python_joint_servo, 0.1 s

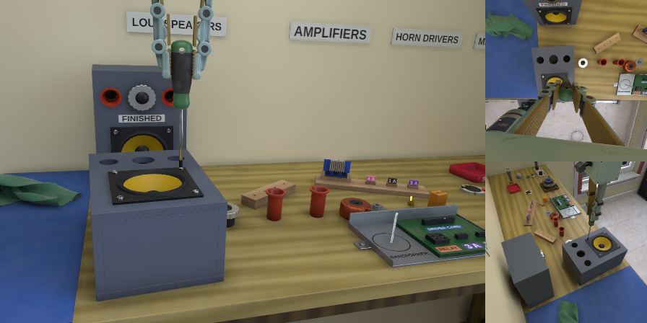R joints 43 22 117 0 41 144, 491 -424 311, 0 0 -100, -12 -99 0, 31. Torso joints 157. Camera -162 -335 369, 91 -27 -31, -27 -96 5
arm.servo_j([0.743, 0.377, 2.043, -0.004, 0.720, 2.520])
arm.gripper.move(0.031)
torso.move(0.157)

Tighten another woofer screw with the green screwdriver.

arm.servo_j([0.742, 0.371, 2.036, -0.003, 0.733, 2.468])
arm.gripper.move(0.026)
